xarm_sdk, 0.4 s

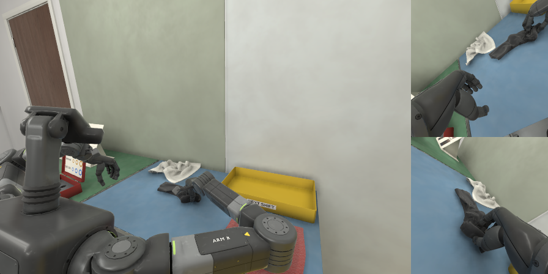R 570 -115 21, 24 22 -95, 69 65 32, 14, tips 14 32 125, 21 61 127, 4 62 125, -13 55 123, -27 55 109. L 419 202 131, 0 0 -100, -100 9 0, 44, tips 15 -17 124, 21 -76 125, 4 -77 125, -13 -77 122, -27 -79 110. Base. Camera -108 -483 523, 89 37 -27, 38 -93 -3
right.set_servo_cartesian([570.2, -115.3, 21.1, 161.1, 0.4, 132.9])
right.set_gripper_position(124)
right.move_thumb(14.4, 32.5, 125.2)
right.move_index(21.0, 61.1, 126.7)
right.move_middle(4.0, 61.9, 124.9)
right.move_ring(-13.2, 54.9, 122.6)
right.move_little(-27.4, 54.5, 109.5)
left.set_servo_cartesian([419.4, 202.1, 130.7, 179.9, 0.2, -95.1])
left.set_gripper_position(392)
left.move_thumb(14.9, -17.0, 124.5)
left.move_index(20.5, -76.0, 125.1)
left.move_middle(3.9, -76.7, 125.2)
left.move_ring(-12.6, -76.7, 121.8)
left.move_little(-27.4, -79.0, 109.6)
base.move(0.0, 0.0, 0.0)

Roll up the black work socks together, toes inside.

right.set_servo_cartesian([571.3, -114.7, 15.0, 161.9, 0.2, 132.7])
right.set_gripper_position(3)
right.move_thumb(16.2, 49.6, 119.6)
right.move_index(20.0, 47.2, 122.7)
right.move_middle(4.0, 57.9, 123.9)
right.move_ring(-12.8, 52.0, 122.0)
right.move_little(-27.9, 54.4, 109.5)
left.set_servo_cartesian([419.9, 201.8, 130.7, 179.9, 0.3, -95.1])
left.set_gripper_position(387)
left.move_thumb(15.2, -17.2, 123.8)
left.move_middle(3.9, -76.3, 125.2)
left.move_ring(-12.6, -76.9, 121.8)
left.move_little(-27.4, -79.2, 109.6)
